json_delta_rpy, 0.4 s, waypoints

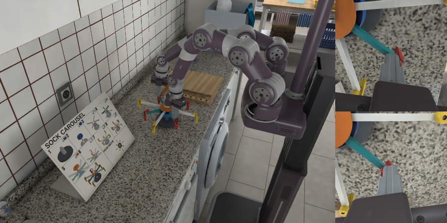R 629 -84 121, 12 3 -99, 98 18 12, 0. L 464 75 120, 0 0 -100, -96 27 0, 0. Base. Camera 82 1124 971, 30 -75 -59, -93 -38 0

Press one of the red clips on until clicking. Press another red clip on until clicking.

{"right": {"position": {"x": -2.2, "y": -0.4, "z": -14.4}, "rotation": {"roll": -0.2, "pitch": 0.3, "yaw": 0.0}}, "left": {"position": {"x": -2.2, "y": 0.6, "z": -13.4}, "rotation": {"roll": 0.2, "pitch": -0.1, "yaw": 0.4}}, "base": {"forward": 0.1, "left": 0.0, "turn_left": 0.0}}
